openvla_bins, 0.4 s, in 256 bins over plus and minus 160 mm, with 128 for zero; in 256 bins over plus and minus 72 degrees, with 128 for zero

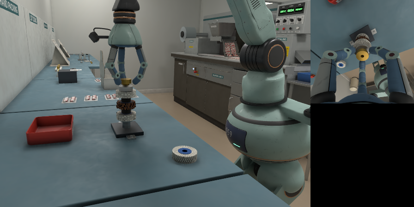R -85 -70 676, -1 97 25, 63 -19 76, 39, tips 0 -27 146, 23 14 147, -24 14 147. Base. Camera 264, 2 -97 -26

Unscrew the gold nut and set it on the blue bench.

128 128 128 128 127 128 51 128 131 129 125 125 128 132 126 128 128 128 128
